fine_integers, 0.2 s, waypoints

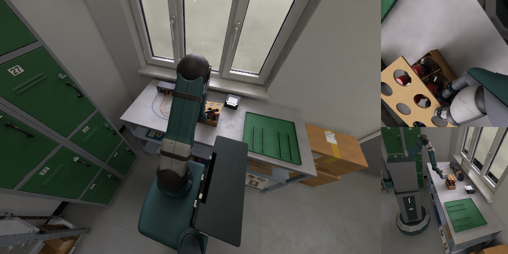R 68 -544 910, 13 -97 -18, -15 16 -98, 0, tips 15 42 124, 24 54 125, 6 55 125. Base. Head -72 54. Camera -35 104 1606, 18 -55 -81, -95 -32 0
6759,-54430,90956,-3136,23909,-20010,0,1458,4174,12410,2432,5369,12523,563,5459,12471,0,0,0,-12484,9494

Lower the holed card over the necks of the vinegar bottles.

6652,-54434,91011,-3123,23903,-20012,0,1781,6290,11503,2141,4289,12057,554,4525,11955,-2056,0,3,-12485,9494
